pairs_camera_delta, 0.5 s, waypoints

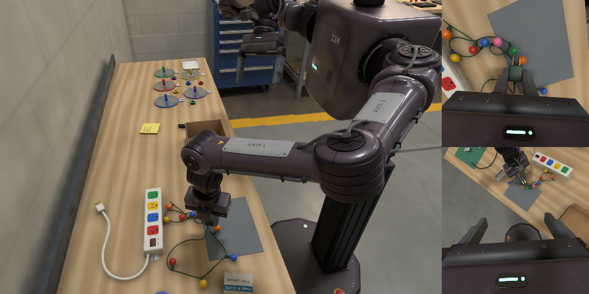R 99 -187 808, -16 99 6, -77 -16 62, 110. L -30 205 816, 3 68 73, 97 17 -20, 24. Camera 729, 0 -79 -61

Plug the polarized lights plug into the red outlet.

R: position x=+0 y=+0 z=+0 rotation rx=+0.0 ry=+0.0 rz=+0.1 | L: position x=-28 y=+8 z=-4 rotation rx=-0.4 ry=-34.3 rz=-26.9 grip=-24
